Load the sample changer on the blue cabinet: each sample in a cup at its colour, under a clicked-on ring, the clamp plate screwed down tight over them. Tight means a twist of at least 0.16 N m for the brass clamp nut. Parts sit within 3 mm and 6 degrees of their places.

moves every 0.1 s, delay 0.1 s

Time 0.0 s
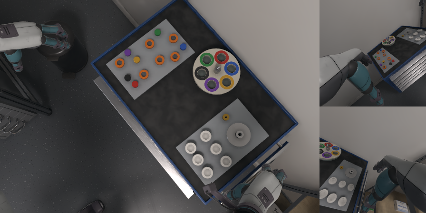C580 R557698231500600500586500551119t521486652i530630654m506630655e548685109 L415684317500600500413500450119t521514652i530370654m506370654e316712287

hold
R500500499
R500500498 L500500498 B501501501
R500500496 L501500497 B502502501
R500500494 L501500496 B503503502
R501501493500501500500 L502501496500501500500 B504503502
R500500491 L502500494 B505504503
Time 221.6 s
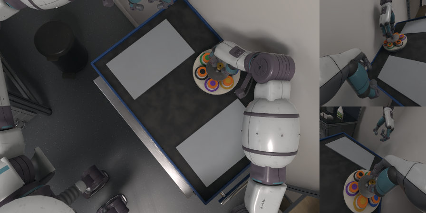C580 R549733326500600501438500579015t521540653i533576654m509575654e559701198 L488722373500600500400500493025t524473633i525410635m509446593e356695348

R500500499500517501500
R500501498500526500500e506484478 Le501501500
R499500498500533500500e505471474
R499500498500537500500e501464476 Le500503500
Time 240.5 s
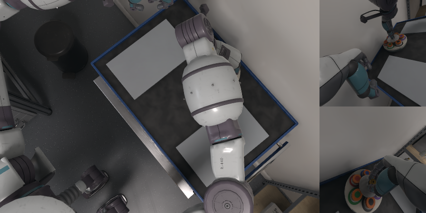C580 R548734327499600501591501458015t522541653i534575654m509577654e538678224 L488722373500600500400500493025t524473633i525410635m509446593e356695348

R499499499499512500500
hold
R499499499
hold
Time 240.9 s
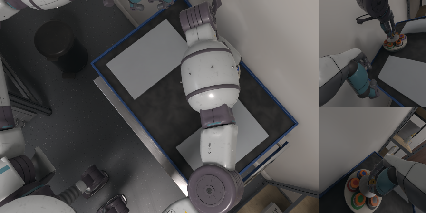C580 R548734327500600500579500438015t522540653i534575654m509576654e531674229 L488722373500600500400500493025t524473633i525410635m509446593e356695348

Rt500506498i499497499m500497499
R498499499500498500500t500499500i500499500m500499500e498493499
R498499498500497500500i500501500m500501500e498489496
R498499498500496500500e497487497
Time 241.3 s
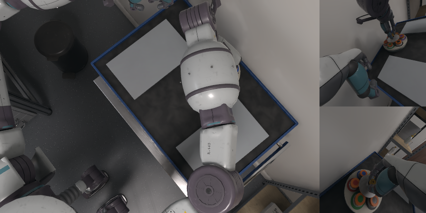C580 R548734327500600500580500440017t522539653i534576655m509577654e530673229 L488722373500600500400500493025t524473633i525410635m509446593e356695348

R498500499499489500500t500499500i500501500m500501500e501488492
R499500500500479501500i500501500m500502500
R500500499500466501500t500496500i500503500m500505500
R500500498500453501500i499503499
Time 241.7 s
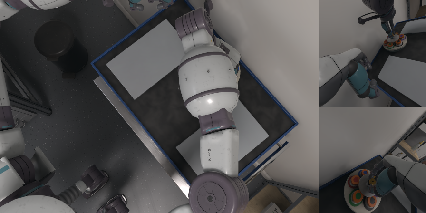C580 R547734327500600499591500458020t522538653i535579655m509579654e531669226 L488722373500600500400500493025t524473633i525410635m509446593e356695348

R500500498500445501500
R500499498501442501500e538503444
R500500498501443501500t500499500
R500500498502445501500e534517448
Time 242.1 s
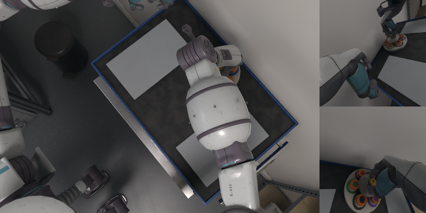C580 R547734326500600498597500523027t522535653i534582654m509582654e544667207 L488722373500600500400500493025t524473633i525410635m509446593e356695348

R501500498502448502500
R502499499501453502500e524525465
R502500500501457502500
R502500500501459502500
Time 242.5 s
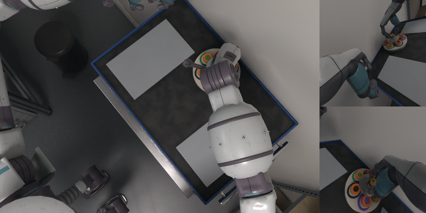C580 R548734325501600498550501587028t522534653i534582654m509583654e556675190 L488722373500600500400500493025t524473633i525410635m509446593e356695348

R502501500501461502500e513532489
R502500500501461502500
R501499501501461501500e508548510
R502500502500459501500e503562523
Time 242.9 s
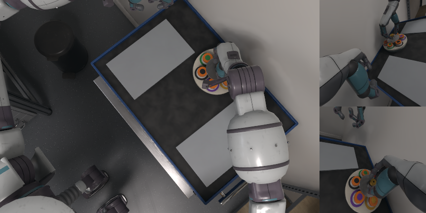C580 R548734325501600499502501600028t522534653i534582654m509583654e561687186 L488722373500600500400500493025t524473633i525410635m509446593e356695348

R502501502500458501500e496562533
R502502501499461502500e490542535
R501501501499467501500
R500499500499479501500
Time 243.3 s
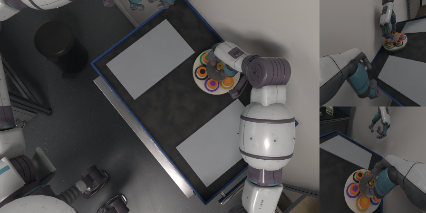C580 R549734326500600500443500582028t522534653i534582654m509583654e560709197 L488722373500600500400500493025t524473633i525410635m509446593e356695348

R499499500
hold
hold
hold
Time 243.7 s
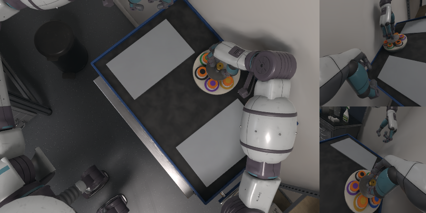C580 R548734326499600500433500574028t522534653i534582654m509583654e558711203 L488722373500600500400500493025t524473633i525410635m509446593e356695348

hold
R500499501500501499500t500502500i500499500m500498500
R501498501500502499500t500504500i500495500m500496500
R501499500500504499500i500492500m500496500
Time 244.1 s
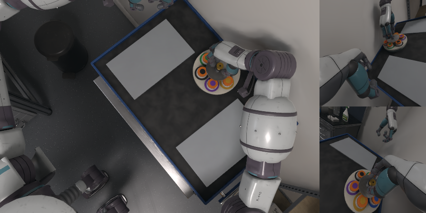C580 R549734326500600499433500575027t522534653i534582654m509582654e558710203 L488722373500600500400500493025t524473633i525410635m509446593e356695348

R501500500501505500500t500504500i500496500m500496500
R500500500501507500500t500503500i500496500m500496500
R501500500500510500500t500499500i500502500m500496500
R500500499500518500500t500501500i499499500m500500499
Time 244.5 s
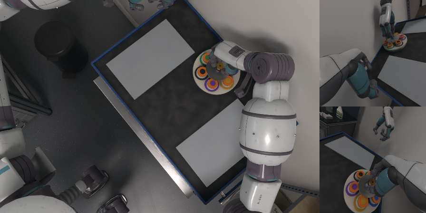C580 R549733326500600500440500580018t522538653i534576655m509577654e559710201 L488722373500600500400500493025t524473633i525410635m509446593e356695348

R500501499500526500500t500507498i499496499m500498499
R499500499501534500500t501512497i499493498m500496498
R499499499501539500500t501513496i499493498m500495498e507482477
R499500499501541500500m500495498
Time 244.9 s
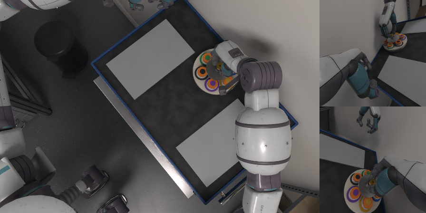C580 R549733326500600499470501595016t521539653i534576654m509576654e562708194 L488722373500600500400500493025t524473633i525410635m509446593e356695348

R499500500501541499500i499493498m500494498
R499500500501542499500
R499500500501544499500
R499500500501546499500
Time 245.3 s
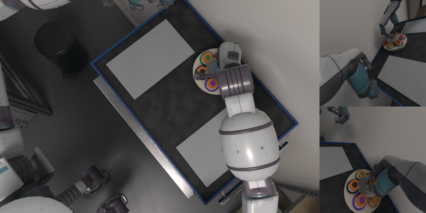C580 R548733326500600499528501596015t521541652i534576654m509576654e562700189 L488722373500600500400500493025t524473633i525410635m509446593e355694348

R499500500500549499500
R498500501500553499500e480480539
R499500502499556499500
R499499502499557499500e469483552
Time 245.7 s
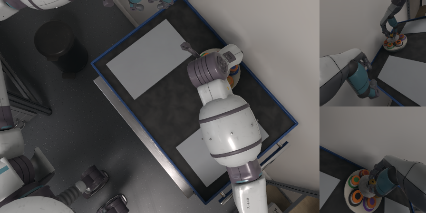C580 R548734326499600501583500556015t521540652i534576654m509576654e558693199 L488722373500600500400500493025t524473633i525410635m509446593e356694348

R499500502499556499500e462468551
R499500501498556499500t503512497e453454550
R499499501498553499500e449454546
R500499501498543499500e455468538
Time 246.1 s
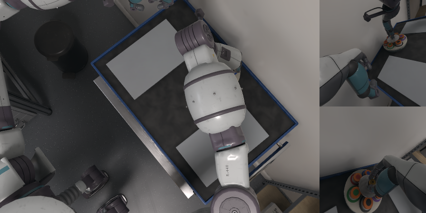C580 R548734326499600501595501470015t521540652i534575654m509576654e543682218 L488722373500600500400500493025t524473633i525410635m509446593e356695348

R500499501499529499500e468482527
R500499501499514499500
hold
R500499500
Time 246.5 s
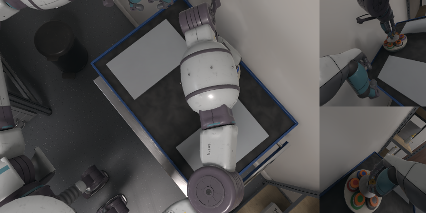C580 R548734327500600500579500439015t521540652i534575654m509576654e531673229 L488722373500600500400500493025t524473633i525410635m509446593e356695348

Rt504510498
Rt502506499i499497499m500497499
R500499500500499500500t500501500i500499500m500499500
R499499500500497500500t499500500i500501500m500501500
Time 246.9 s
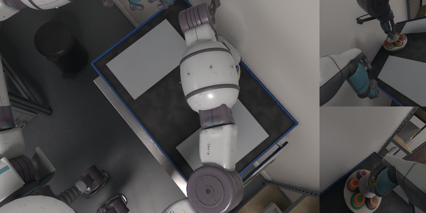C580 R548734327500600500579499439016t521539653i534576654m509576654e530673229 L488722373500600500400500493025t524473633i525410635m509446593e356695348

R499500500500496500500t500500499
R500500500500492500500t500499500i500501500m500501500
R500500500500482500500i500501500m500501500e510491483
R500500499500469500500t500496500i500504500m500504500
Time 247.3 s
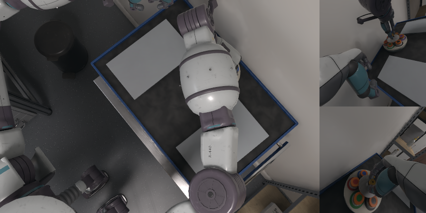C580 R548734327501600500583499445019t521538653i534577655m509577654e531672228 L488722373500600500400500493025t524473633i525410635m509446593e356695348

R500500498500455501500m500504500e527487458
R500500498500447501500t500498499m500504499
R500499498500443501500t500499500i500502500m500502500e535498445
R500501498501443501500
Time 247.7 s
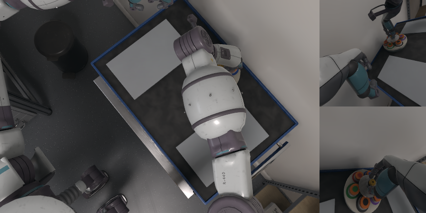C580 R548733326501600499600499509026t521535652i534581655m509582654e541668213 L488722373500600500400500493025t524473633i525410635m509446593e356695348

R501500498501445501500t500499501i499501500e534516448
R501501498501448501500e529520455
R501500499501452502500
R502500499501456502500
